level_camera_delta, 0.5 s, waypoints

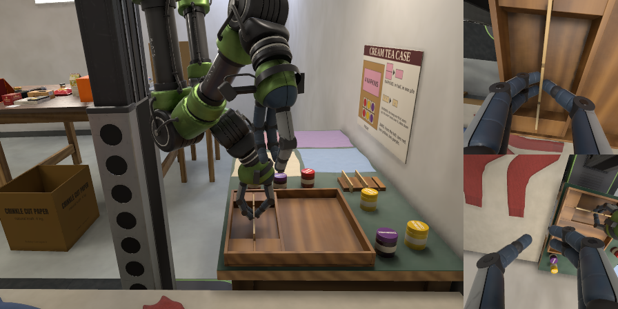R 61 192 484, 0 100 0, -26 0 97, 25, tips 0 -22 146, 12 21 147, -12 21 147. L 37 439 727, -8 100 0, 100 8 -6, 0, tips 0 9 145, 12 -7 146, -12 -7 146. Base. Camera 487, -2 35 93, 100 5 0

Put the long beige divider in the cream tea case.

R500500500500500500501t500499500i500500500m500500500 L501514500t500493497i500509496m500508496 B500500500
